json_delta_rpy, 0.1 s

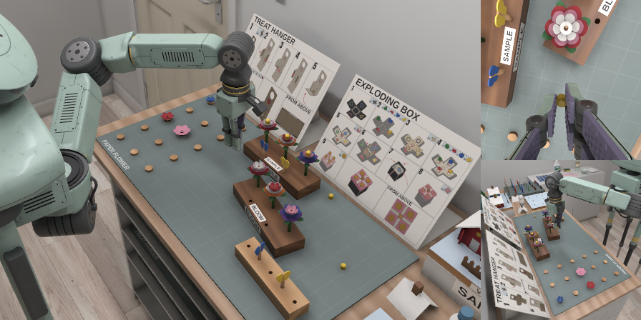R 665 17 146, 0 0 -100, -96 -27 0, 9. Base. Camera 78 -826 955, 44 62 -65, 82 -57 1

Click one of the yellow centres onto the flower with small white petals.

{"arm": {"position": {"x": 4.2, "y": -17.8, "z": 1.1}, "grip": 0.00}}
